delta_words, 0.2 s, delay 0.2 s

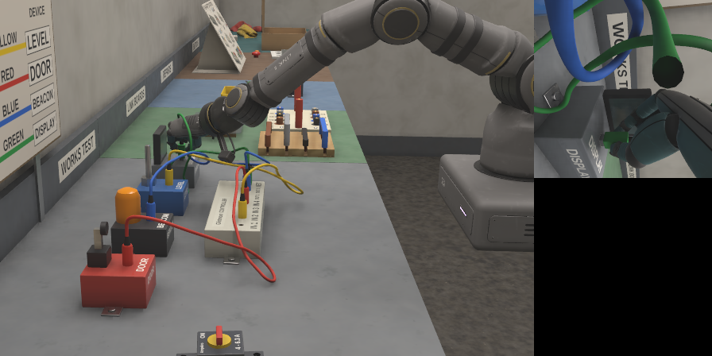R -164 363 1358, -15 73 67, -96 -26 7, 0, tips 8 31 103, 13 50 106, 6 38 52. Base. Camera 1290, 0 29 96, 100 -1 0

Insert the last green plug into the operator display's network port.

R down 10 away 1 tipaway 0 close 1t510528486i507469483m500500500 B500500500
